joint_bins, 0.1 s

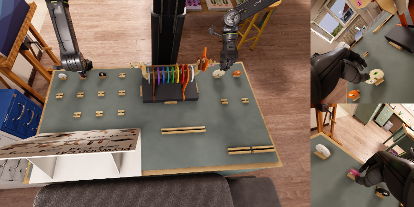R joints 73 41 -127 56 106 -75 -169, 430 -423 40, 10 -13 -99, -99 -10 -8, 6, tips 13 26 105, 13 53 105, 5 37 63, -8 34 55, -18 33 51. L joints 45 65 -101 122 -14 -63 106, 398 247 87, 18 2 -98, -98 -9 -19, 16, tips 13 -25 105, 20 -53 106, 5 -53 106, -8 -34 55, -19 -34 49. Torso joints 911. Base. Camera 931 -64 710, -46 0 -89, -3 100 1

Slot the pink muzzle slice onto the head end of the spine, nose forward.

127 127 128 127 128 128 128 0 128 130 127 129 126 128 128 128 128 128 128 128 128 128 128 128 128 128 128 128 128 128 49 128 128 128 128 128 128 128 128 128 128 128 128 128 128 128 128 128 128 128
